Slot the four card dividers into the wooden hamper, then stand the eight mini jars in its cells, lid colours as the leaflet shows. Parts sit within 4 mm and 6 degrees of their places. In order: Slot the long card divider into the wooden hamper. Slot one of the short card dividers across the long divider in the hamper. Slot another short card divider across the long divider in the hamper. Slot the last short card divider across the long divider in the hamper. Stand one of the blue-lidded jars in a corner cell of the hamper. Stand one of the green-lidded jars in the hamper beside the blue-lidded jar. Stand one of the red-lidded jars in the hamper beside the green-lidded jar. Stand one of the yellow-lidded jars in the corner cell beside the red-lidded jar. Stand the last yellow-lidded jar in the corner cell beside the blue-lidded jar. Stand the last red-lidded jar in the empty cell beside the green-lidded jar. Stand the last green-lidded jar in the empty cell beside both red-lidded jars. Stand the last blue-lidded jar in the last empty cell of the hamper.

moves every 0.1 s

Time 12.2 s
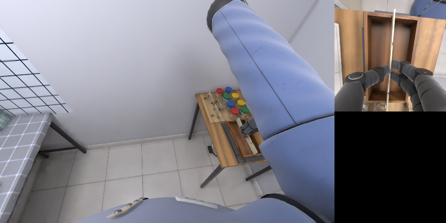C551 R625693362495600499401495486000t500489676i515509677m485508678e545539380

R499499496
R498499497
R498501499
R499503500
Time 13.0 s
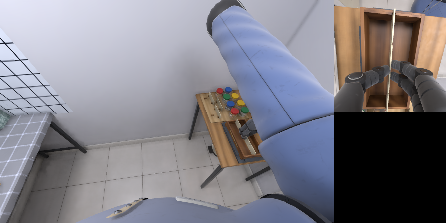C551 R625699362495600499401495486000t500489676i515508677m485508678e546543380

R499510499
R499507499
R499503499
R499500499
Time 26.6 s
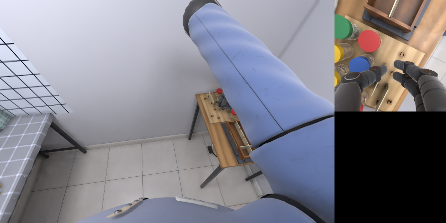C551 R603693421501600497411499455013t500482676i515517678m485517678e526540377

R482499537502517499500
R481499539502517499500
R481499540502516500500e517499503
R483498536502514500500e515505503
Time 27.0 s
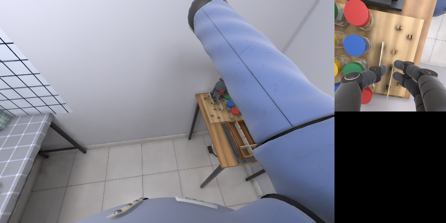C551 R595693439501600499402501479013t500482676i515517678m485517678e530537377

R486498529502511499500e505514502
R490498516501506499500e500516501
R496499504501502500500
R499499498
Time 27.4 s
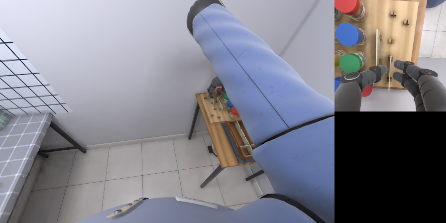C551 R592693445501600500401501487013t500482676i515517678m485517678e530540377

hold
hold
hold
R499499499
hold
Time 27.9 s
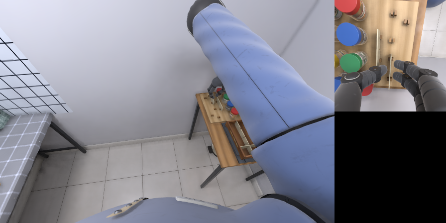C551 R592693445501600500401501487013t500482676i515517678m485517678e529540377

R499499498
hold
hold
hold
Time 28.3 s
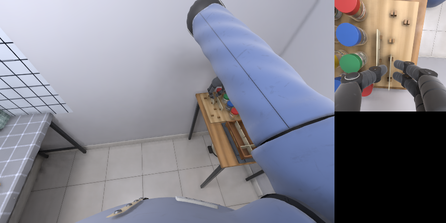C551 R592693445501600500401501487013t500482676i515517678m485517678e529540377

R499508500
R498517501
R498521501
R499519500
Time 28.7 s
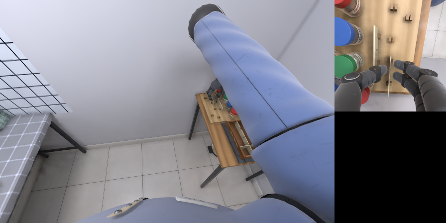C551 R592701445501600500401501487013t500482676i515517678m485517678e531545378

R499515499
R499511498e506519502
R499504499e504515502
hold
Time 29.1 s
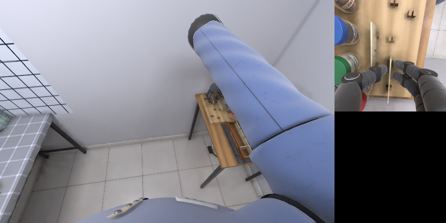C551 R592706445501600500401501487013t500482676i515517678m485517678e532551378

hold
hold
hold
hold
Rt500505500i500494500m500495500
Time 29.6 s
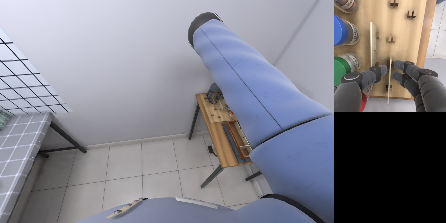C551 R592705445501600500401501487013t500482676i515517678m485517678e531551378

hold
Ri500494500m500495500
Rt500505500i500494500m500495500
Ri500494500m500495500
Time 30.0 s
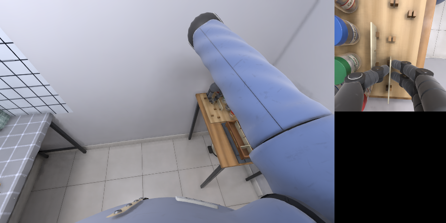C551 R592705445501600500401501487001t500487677i515510679m485511678e531551378

Rt500502500m500495500
R500492497t500507496i500494496m500494497
R502482493t500515492i500488493m500489494
R506475485500496501500t500522488i500484491m500485492
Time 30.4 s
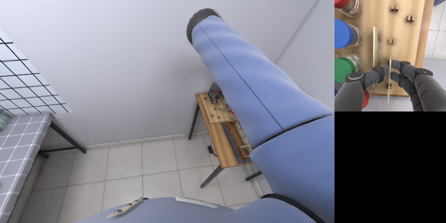C551 R592702444501600500401501487000t500488676i515509678m485509678e530548377

R511474475499489501500t500520490
R515478469499484501500i500484493m500485493
R515484467499483501500
R515488467499483501500
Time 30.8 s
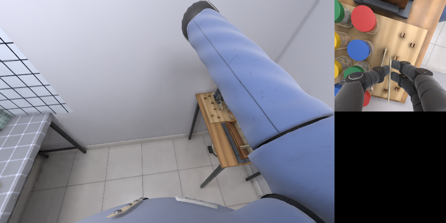C551 R599692430500600500407500463000t500489675i515509678m485509678e525543377

R515491468499483501500
R515494469499483501500
R514495470499483501500
R514495471499483501500
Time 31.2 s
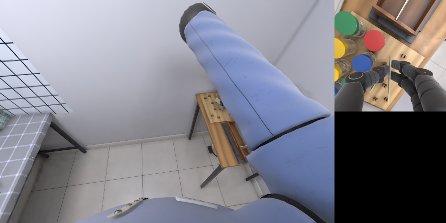C551 R606690417498600499420498439000t500489675i515509678m485509678e524544376

R513495471499483501500
R513495471499483501500
R513496472499483501500
R513496472499483502500
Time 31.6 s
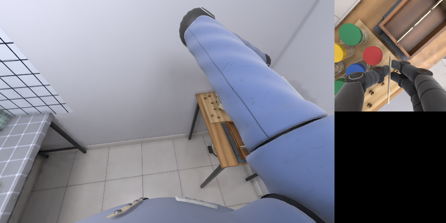C551 R612689404497600497439496420000t500489675i515509678m485509678e524547376

R513495472500483502500e511506503
R513495471500483502500
R513496471499483501500
R513495471499483501500
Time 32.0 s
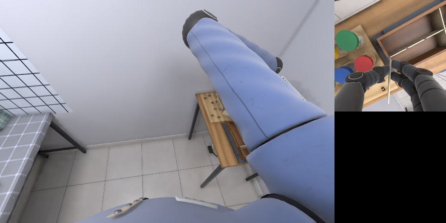C551 R619687392495600496463494407000t500489675i515509678m485509678e526549377

R513495470500483502500
R514496470500483502500e519500504
R516497469500483502500
R516499467500483502500e524496504
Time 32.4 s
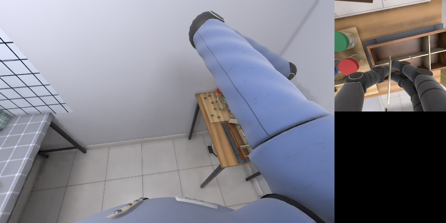C551 R626686378494600495489494401000t500489675i515509678m485509678e532550378

R516503465500483502500
R516505467500484502500
R513509469500486501500
R509508478500491501500
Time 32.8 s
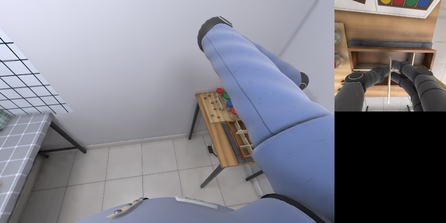C551 R632690365493600493512494401000t500489675i515509678m485509678e540554380

R503503490
R500499497500499500500
hold
hold
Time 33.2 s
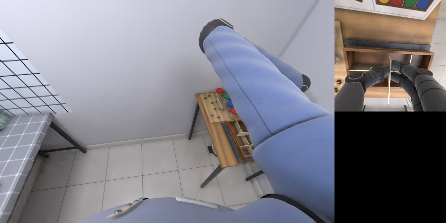C551 R633690363492599493514494401000t500489675i515509678m485509678e542556380

R500499498499501499500
R500500497498501499500
R500501497
R499502498
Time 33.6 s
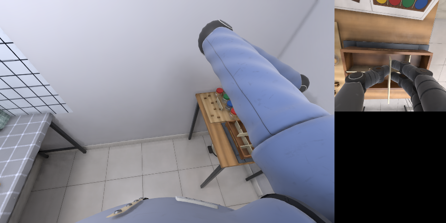C551 R633691363493599492513492401000t500489675i515509678m485509678e541557380

R499503499
R500504499
R502502499
R502500500501500499500
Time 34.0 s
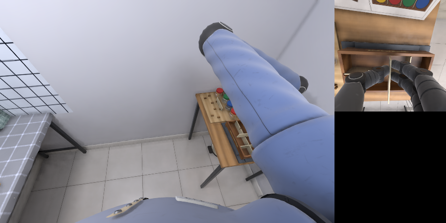C551 R634693363493599492513493401000t500489675i515509678m485509678e542559379

R500500500501500496500
R496502499501500493500
R495504498501500494500
R497506498
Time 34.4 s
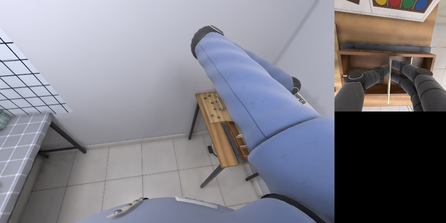C551 R634695363500600493512493401000t500489675i515509678m485509678e536561378

R499508499500500498500
R499511499500500499500
R499511499
R499510499e506507500
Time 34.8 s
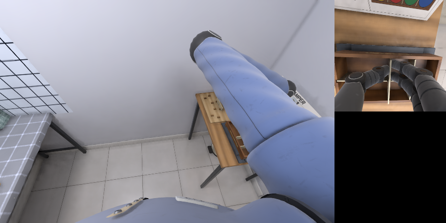C551 R633700363501600493512493401000t500489675i515509678m485509678e534565378

R498508499
R498506499
hold
R499500499
hold
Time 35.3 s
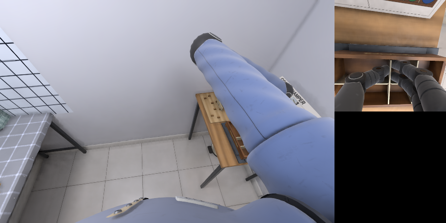C551 R633703363501600493512493401000t500489675i515509678m485509677e535566378

hold
Rt500510496i500492497m500492497
Rt500499500i500499500m500499500
Rt500498500i500501500m500501500
Rt500497500i500503500m500503500
Rt500497500i500504500m500504500
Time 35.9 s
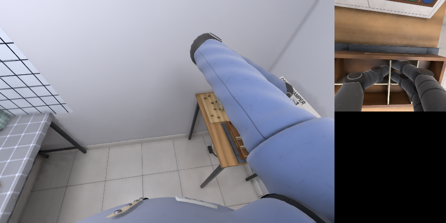C551 R633703363501600493512493401002t500487676i515510678m485511678e535566378

Rt500495500i500507500m500506500
hold
Rt500498501
Rt500499501
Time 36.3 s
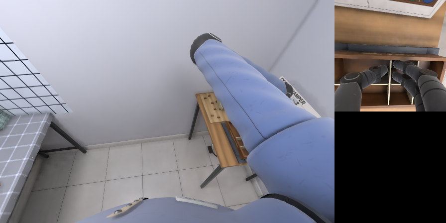C551 R633703363501600493512493401012t500482676i515517678m485516678e535566378

hold
R499492500
R498480502500501500500
R496473507500505499500
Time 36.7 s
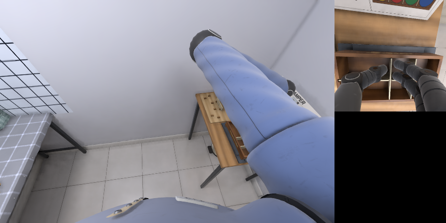C551 R633698364501600493511493401013t500482677i515517678m485517678e534564378

R492473515500511498500
R488478521501515497500
R487485524501517496500
R488491524501517496500e488487498
